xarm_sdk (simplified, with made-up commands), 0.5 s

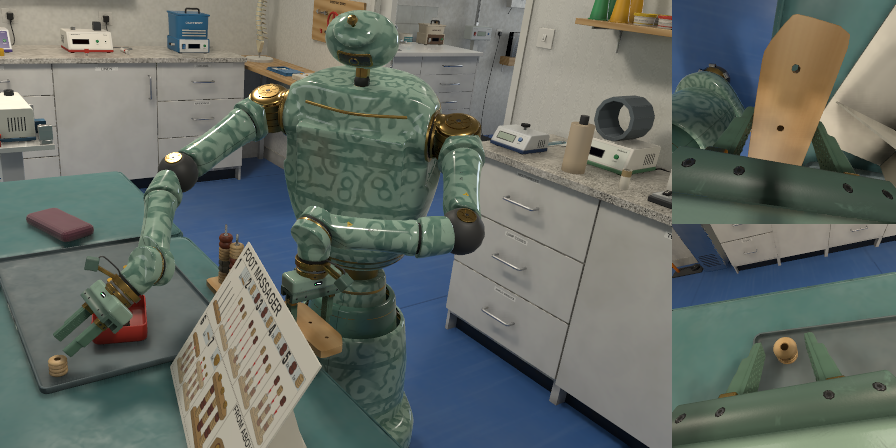R 765 -319 765, 70 -42 -57, -50 -86 2, 50. L 526 75 791, 0 0 -100, 82 -58 0, 68. Base. Camera 1569 488 1463, -87 -31 -37, -37 93 8
right.set_servo_cartesian([764.7, -319.4, 764.6, 177.8, -54.9, -28.3])
right.set_gripper_position(383)
left.set_servo_cartesian([525.8, 75.2, 790.5, -179.8, -0.1, 54.8])
left.set_gripper_position(523)
base.move(0.0, 0.0, 0.0)

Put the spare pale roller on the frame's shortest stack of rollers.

right.set_servo_cartesian([771.9, -320.5, 763.0, 177.7, -55.3, -29.0])
left.set_servo_cartesian([525.5, 75.0, 791.1, -179.8, -0.1, 54.8])
left.set_gripper_position(487)
base.move(0.2, 0.1, 0.0)
